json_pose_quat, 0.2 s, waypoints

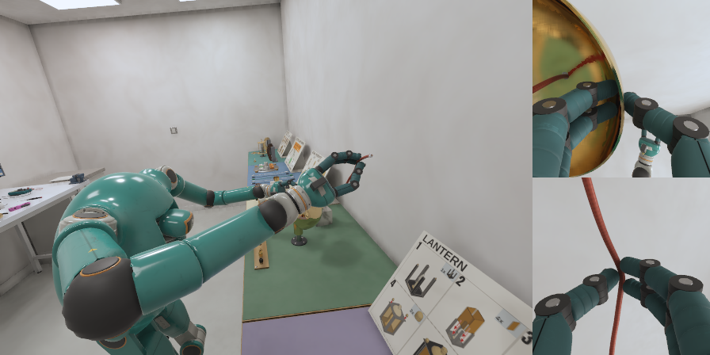R 670 -210 487, 90 29 33, -44 54 72, 1, tips 0 -11 147, 12 7 148, -12 8 148. L 606 227 264, 74 -65 18, -14 11 98, 1, tips 0 7 144, 12 -10 146, -12 -11 146. Base. Camera 453 -738 643, 1 95 -30, 99 -5 -10
{"right": {"position": [0.670, -0.210, 0.487], "rotation": [0.678, 0.156, 0.555, 0.455], "gripper": 0.001, "thumb": [0.000, -0.011, 0.147], "index": [0.012, 0.007, 0.148], "middle": [-0.012, 0.008, 0.148]}, "left": {"position": [0.606, 0.227, 0.264], "rotation": [0.699, 0.583, 0.264, 0.321], "gripper": 0.001, "thumb": [0.000, 0.007, 0.144], "index": [0.012, -0.010, 0.146], "middle": [-0.012, -0.011, 0.146]}, "base": [0.000, 0.000, 0.000]}

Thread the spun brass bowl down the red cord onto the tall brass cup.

{"right": {"position": [0.661, -0.197, 0.510], "rotation": [0.684, 0.131, 0.558, 0.451], "gripper": 0.000, "thumb": [0.000, -0.001, 0.143], "index": [0.012, 0.001, 0.145], "middle": [-0.012, 0.001, 0.145]}, "left": {"position": [0.599, 0.233, 0.263], "rotation": [0.700, 0.583, 0.260, 0.320], "gripper": 0.000, "thumb": [0.000, 0.001, 0.141], "index": [0.012, -0.003, 0.144], "middle": [-0.012, -0.004, 0.144]}}
